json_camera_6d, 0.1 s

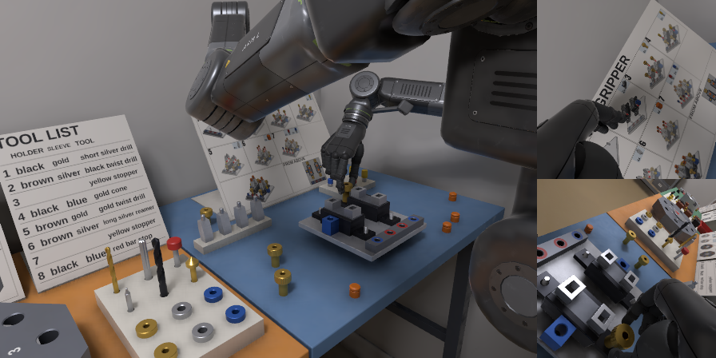R 176 14 878, 4 94 35, -65 29 -71, 17, tips 15 24 124, 15 68 125, 6 45 70, -10 42 62, -22 40 56. L -55 -164 925, 4 93 35, 4 35 -93, 96, tips 15 12 123, 21 -106 124, 4 -106 125, -13 -107 122, -28 -104 102. Base. Camera 425, -4 -93 -36
{"right": {"position": [0.176, 0.014, 0.878], "rotation": [0.763, 0.199, -0.615, -0.645, 0.290, -0.707], "gripper": 0.017, "thumb": [0.015, 0.024, 0.124], "index": [0.015, 0.068, 0.125], "middle": [0.006, 0.045, 0.070], "ring": [-0.010, 0.042, 0.062], "little": [-0.022, 0.040, 0.056]}, "left": {"position": [-0.055, -0.164, 0.925], "rotation": [0.998, -0.055, 0.026, 0.044, 0.353, -0.935], "gripper": 0.096, "thumb": [0.015, 0.012, 0.123], "index": [0.021, -0.106, 0.124], "middle": [0.004, -0.106, 0.125], "ring": [-0.013, -0.107, 0.122], "little": [-0.028, -0.104, 0.102]}, "base": [0.000, 0.000, 0.000]}

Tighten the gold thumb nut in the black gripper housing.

{"right": {"position": [0.176, 0.014, 0.878], "rotation": [0.763, 0.200, -0.615, -0.646, 0.290, -0.706], "gripper": 0.017, "thumb": [0.004, 0.026, 0.124], "index": [0.026, 0.067, 0.125], "middle": [0.006, 0.045, 0.070], "ring": [-0.010, 0.042, 0.062], "little": [-0.021, 0.040, 0.056]}, "left": {"position": [-0.055, -0.164, 0.926], "rotation": [0.998, -0.055, 0.026, 0.044, 0.352, -0.935], "gripper": 0.096, "thumb": [0.015, 0.012, 0.123], "index": [0.021, -0.106, 0.124], "middle": [0.004, -0.106, 0.125], "ring": [-0.013, -0.107, 0.122], "little": [-0.028, -0.104, 0.102]}, "base": [0.000, 0.000, 0.000]}
